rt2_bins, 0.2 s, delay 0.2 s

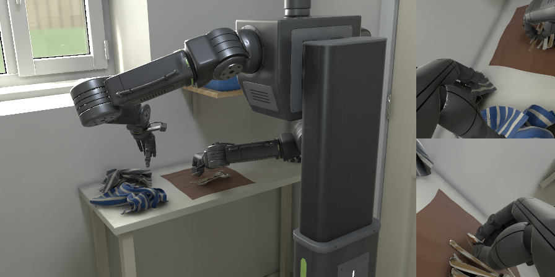R 501 42 845, 44 -12 -89, 88 -11 45, 0, tips 15 34 103, 21 45 105, 6 45 105, -8 36 47, -18 35 43. L 462 241 951, 0 0 -100, -82 57 0, 81, tips 13 10 103, 18 -89 104, 3 -90 105, -11 -90 102, -24 -88 86. Base. Camera -798 792 1420, 82 -50 -29, -53 -85 -3

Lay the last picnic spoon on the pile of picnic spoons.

0 128 128 125 128 128 128 255 128 128 128 128 128 128 128 128 128 128 128 128 128 128 128 128 128 128 128 128 128 0 128 128 128 128 128 128 128 128 128 128 128 128 128 128 128 128 128 128
